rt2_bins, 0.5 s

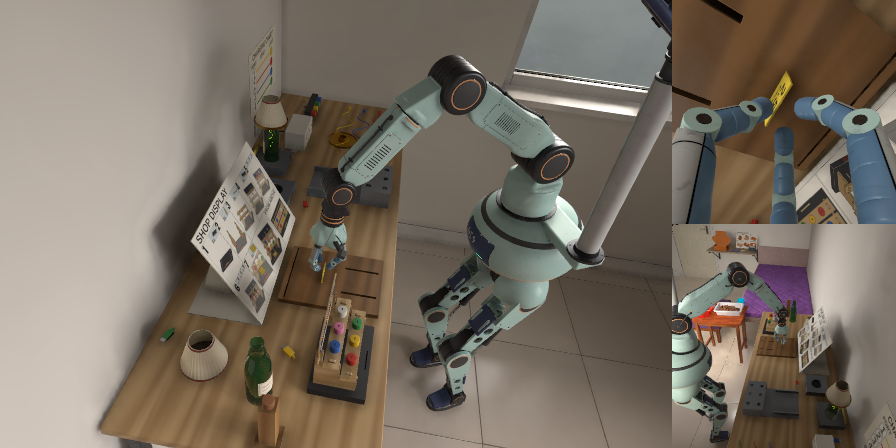R 560 37 66, 9 3 -100, 93 -37 8, 22, tips 0 -19 147, 16 10 147, -16 10 146. Base. Camera 793 870 971, -22 -72 -66, -97 22 9

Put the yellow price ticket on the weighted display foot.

0 127 129 114 128 128 128 215 128 128 128 128 128 128 128 128 128 128 128 128
